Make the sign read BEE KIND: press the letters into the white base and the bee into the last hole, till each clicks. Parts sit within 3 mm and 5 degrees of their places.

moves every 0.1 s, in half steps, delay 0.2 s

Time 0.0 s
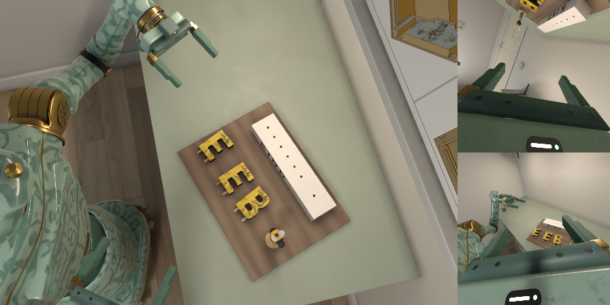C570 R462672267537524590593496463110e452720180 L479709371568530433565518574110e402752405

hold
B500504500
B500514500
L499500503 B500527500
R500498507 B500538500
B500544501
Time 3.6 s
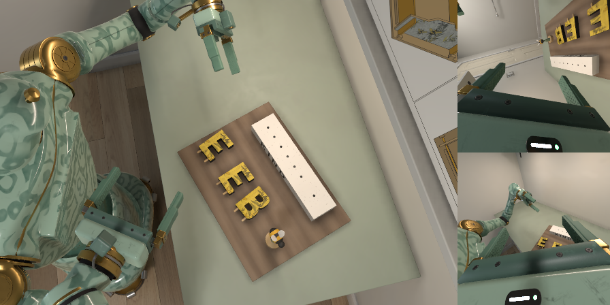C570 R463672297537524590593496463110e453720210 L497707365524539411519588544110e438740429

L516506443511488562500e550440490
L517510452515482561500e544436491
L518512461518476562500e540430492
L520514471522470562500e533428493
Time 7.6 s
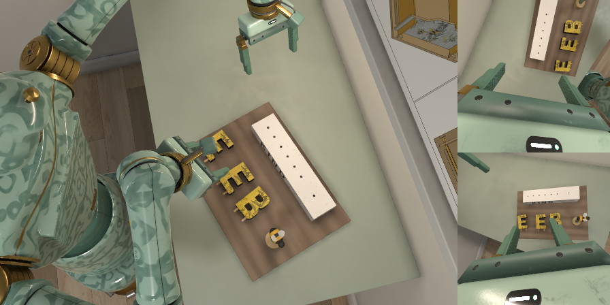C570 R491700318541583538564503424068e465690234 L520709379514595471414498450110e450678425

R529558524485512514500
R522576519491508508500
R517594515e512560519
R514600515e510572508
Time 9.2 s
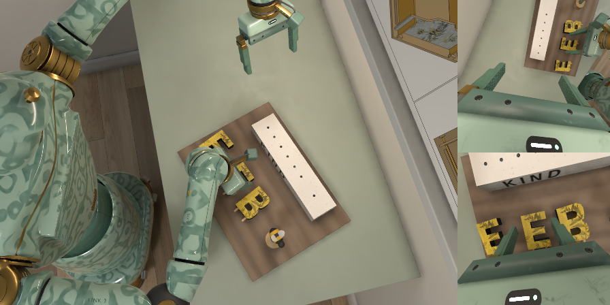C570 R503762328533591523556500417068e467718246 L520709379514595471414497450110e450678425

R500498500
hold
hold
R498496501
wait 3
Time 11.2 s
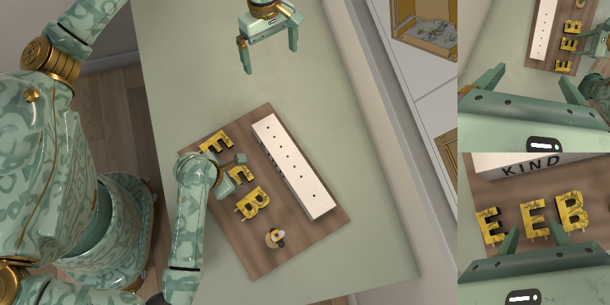C570 R498763326534591523556500417061e466717242 L520709379514595471414497450110e450678425

R506520506
R504510502
hold
hold
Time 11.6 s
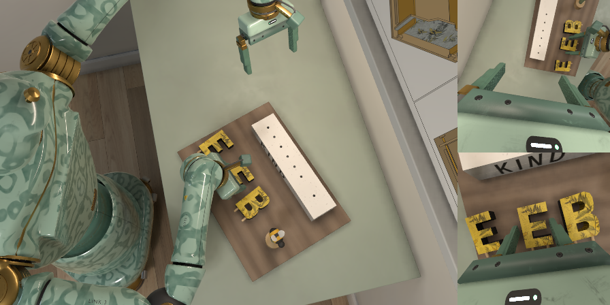C570 R500769328534591523556500417061e466720244 L520709379514595471414497450110e450678425

R499498498499500498475
hold
hold
R498500501
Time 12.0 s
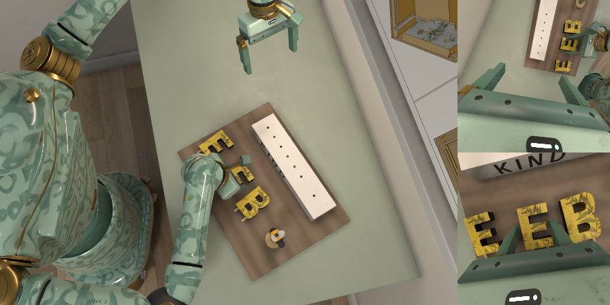C570 R500769327534591523556499417046e466719244 L520709379514595471414497450110e450678425

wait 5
R497500499
hold
hold
hold
R498492501 L500502481498498504460
R500478500502500499500 L502504461494494509460
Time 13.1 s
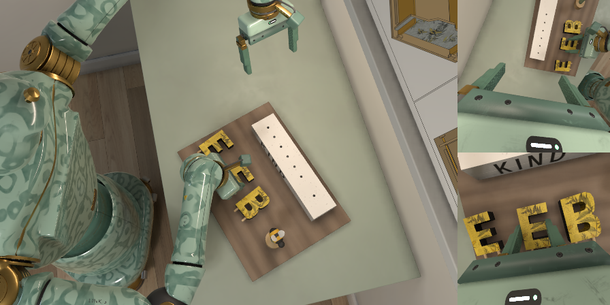C570 R500769327534591523556499417046e466720244 L520709379514595471414497450110e450678425

R503454498505500497500 L505508433487492517460
R506436491510498494500 L507510410482490523461
R517432478518498487500 L507514399481488526500
R527436464523496481500 L507514394480488529500
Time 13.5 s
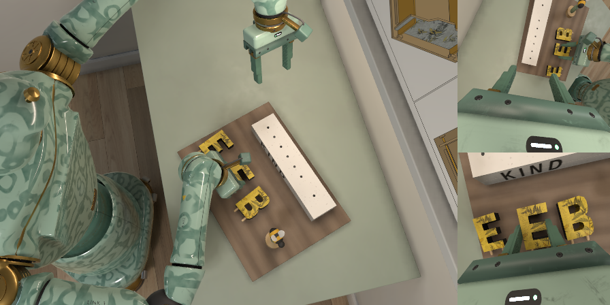C570 R501760327536589526557501418046e466716241 L521711365505593463418483445039e457679418

R531442455525496480500 L507512394479486527500
R533446451527496478500 L508512396481486526500
R534446448528496477500 L509510398479488527500
R535446447528496477500 L509510395479486527500
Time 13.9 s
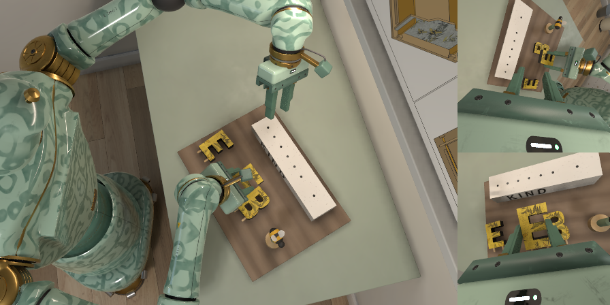C570 R507747318548576543559508420046e462718225 L523714342490586451430459442038e466683403

R534446448528496477500 L510512397479486527500
R532446449528496477500 L510512399479486527500
R531448452527496478500 L505516407480486524500
R526456458522496482500 L500518417482488523500
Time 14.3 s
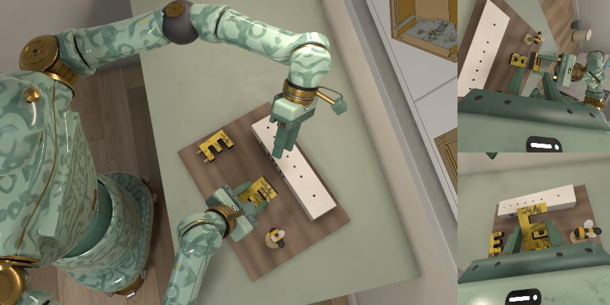C570 R515736306558557559564514424046e453723210 L526717320479575437447437443038e473690385

R516472473513498487500 L496518446487490517500
R509486487507500493500 L493516467490494511500
L494508487
R498498501 L498500497498498501500
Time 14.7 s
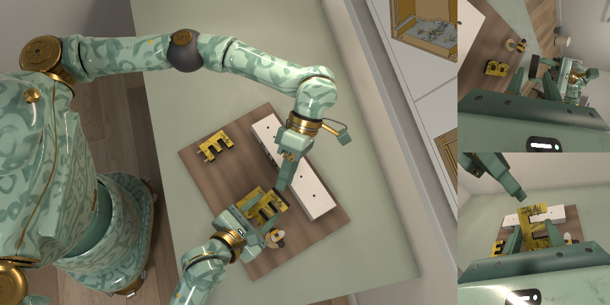C570 R519729299562544566566516427046e447726205 L525721306474565428460425447038e474696377

L500498500
hold
hold
L496502498
L490508492
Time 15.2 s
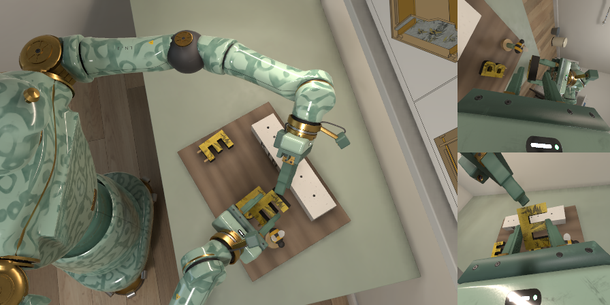C570 R519729299562543566566516427046e447726205 L525721306474564428461424447038e474696377

L486516481498500501500
L483524473
L484526470
L486524471
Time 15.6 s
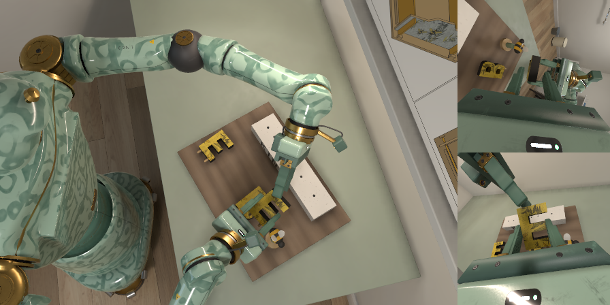C570 R519729300562544565566516427046e447726205 L523724303473563427462424448038e474699378

L491516478
L493510485
hold
hold
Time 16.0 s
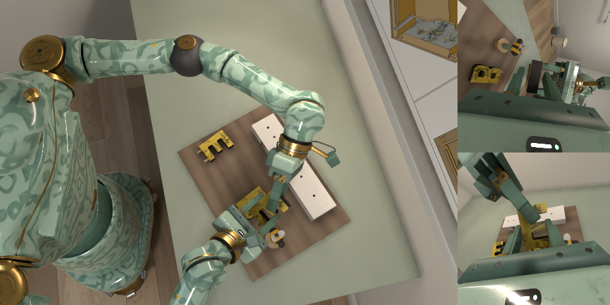C570 R519729299562544565566516427046e447726205 L520729297473563427461424448038e475702377

hold
L498500501501500502470
hold
hold
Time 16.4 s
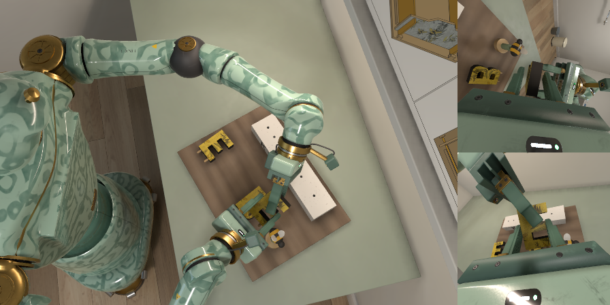C570 R519729300562544565566516427046e447726205 L520730297473563427462424448027e475702377

hold
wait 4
L496496500
hold
R500498500502500499500
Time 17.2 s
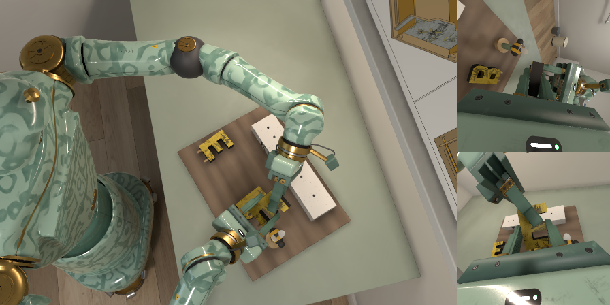C570 R519729299562544565566516427046e447726205 L520730297473564428462424447018e475702377

hold
R500500500
R500500500500500500515
hold
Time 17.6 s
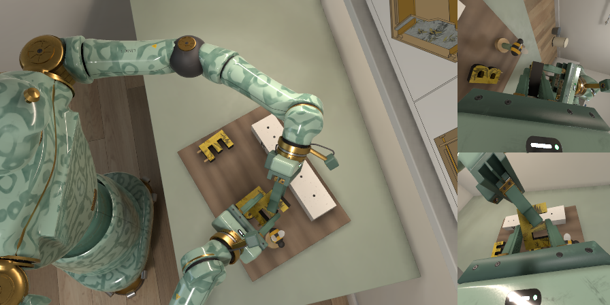C570 R519729300562543566567516427046e447726205 L520730297474564428462424447018e475702377

hold
hold
R496496498
R486490490
R474484478 L501498502501500497500
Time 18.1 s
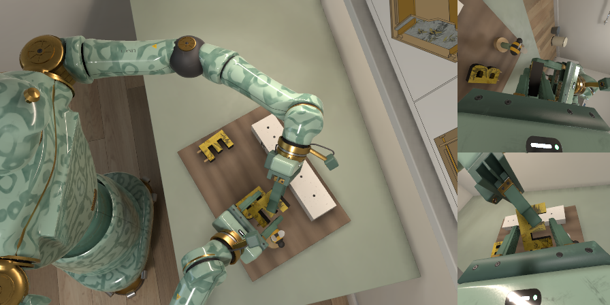C570 R519729299562544566567516427061e447726205 L520729297473563427462424448018e475702377

R460480478497500502500 L503500508503502493500
R448486493493500507500 L506502517507504489500
R446504531486500511500 L514506529511506479500
R453524568481500514500 L522510538513510473500
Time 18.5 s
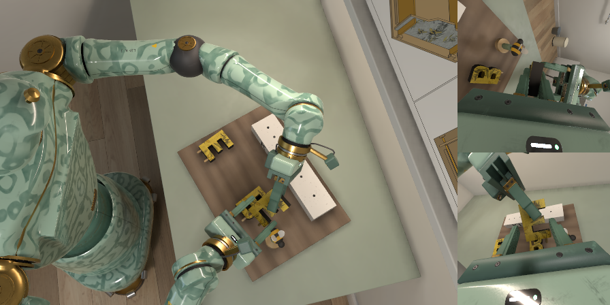C570 R513726296561545565566515427061e444723200 L521730298474565429459426447018e475701378

R456534587477500517500 L526512545516510469500
R455538590477500517500e564470583 L525512548517510468500
R453536591477500517500 L524510546517510468500
R454534588477500517500 L526510545517510468500
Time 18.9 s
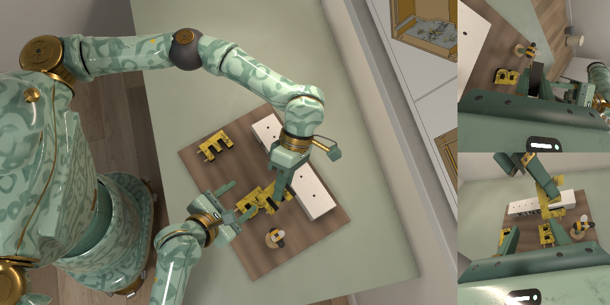C570 R502732310555561557565512425061e456718214 L526732307485577438441442443018e474697382

R454534588477502517500 L526510545517510468500
R452534589477502517500 L526508545517512468500
R453534586477500517500 L526508545517510468500
R454536585477500517500e516458613 L526508545517510468500
